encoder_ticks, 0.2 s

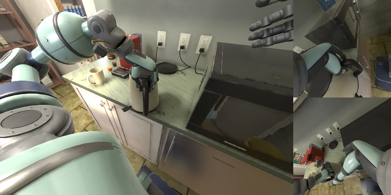R joints 100 27 -45 122 -93 90 -44, 383 37 398, -8 87 -48, 92 -12 -38, 96, tips 15 -12 123, 21 106 124, 4 106 125, -13 107 122. L joints 73 85 -43 140 105 -73 10, 351 251 182, 0 0 -100, -68 74 0, 16, tips 22 -30 124, 30 -61 125, 5 -61 125, -12 -62 121. Torso joints 382. Camera 113 52 416, 57 46 -68, 63 -78 -1
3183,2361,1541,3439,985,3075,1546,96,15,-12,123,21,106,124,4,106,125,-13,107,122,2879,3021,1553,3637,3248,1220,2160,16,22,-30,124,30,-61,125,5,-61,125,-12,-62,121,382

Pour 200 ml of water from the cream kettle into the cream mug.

3183,2360,1541,3438,985,3075,1545,96,15,-12,123,21,106,124,4,106,125,-13,107,122,2857,3079,1557,3607,3361,1238,1961,0,17,-70,103,19,-38,115,5,-50,120,-12,-57,119,382
